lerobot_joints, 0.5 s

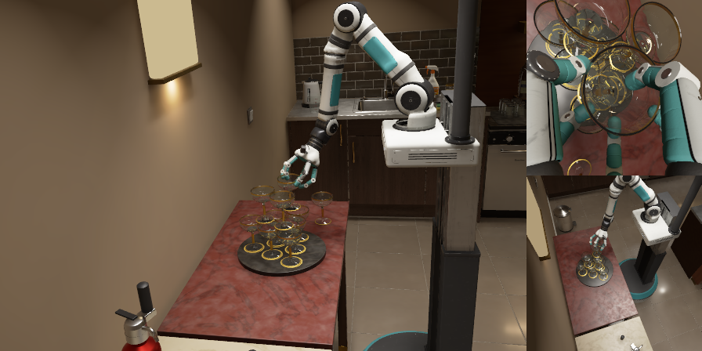R joints 17 33 138 -65 -36 120, 502 3 278, 51 40 -76, 41 -89 -19, 76, tips 0 -53 147, 30 -10 143, 30 44 147, -20 27 143, -31 -10 143. Torso joints 981. Camera 247 1717 954, 20 -92 -35, -98 -18 -8
{"j1.pos": 17.3, "j2.pos": 33.0, "j3.pos": 138.0, "j4.pos": -65.0, "j5.pos": -35.8, "j6.pos": 119.8, "grip.pos": 48, "thumb_x.pos": 0.0, "thumb_y.pos": -52.8, "thumb_z.pos": 146.8, "index_x.pos": 30.4, "index_y.pos": -10.0, "index_z.pos": 142.9, "middle_x.pos": 29.7, "middle_y.pos": 43.7, "middle_z.pos": 146.9, "ring_x.pos": -19.5, "ring_y.pos": 26.6, "ring_z.pos": 143.2, "little_x.pos": -31.2, "little_y.pos": -10.1, "little_z.pos": 143.3, "t1.pos": 981.1}

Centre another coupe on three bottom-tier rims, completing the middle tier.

{"j1.pos": 17.7, "j2.pos": 33.0, "j3.pos": 137.9, "j4.pos": -65.4, "j5.pos": -35.9, "j6.pos": 119.9, "grip.pos": 43, "thumb_x.pos": 0.0, "thumb_y.pos": -46.5, "thumb_z.pos": 145.8, "index_x.pos": 40.6, "index_y.pos": -12.9, "index_z.pos": 145.9, "middle_x.pos": 28.8, "middle_y.pos": 33.7, "middle_z.pos": 145.8, "ring_x.pos": -24.6, "ring_y.pos": 34.1, "ring_z.pos": 145.7, "little_x.pos": -39.9, "little_y.pos": -12.7, "little_z.pos": 145.8, "t1.pos": 981.1}
